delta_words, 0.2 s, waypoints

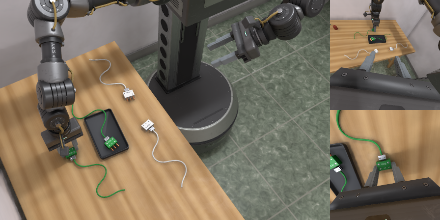R -275 1093 548, 3 100 -4, -85 0 -53, 35. L 167 813 716, -83 55 -8, -10 0 100, 54. Camera 1928, 3 84 54, 100 -3 0

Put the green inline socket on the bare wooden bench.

R up 10 ccw 1 open 18 L away 1 tipaway 0
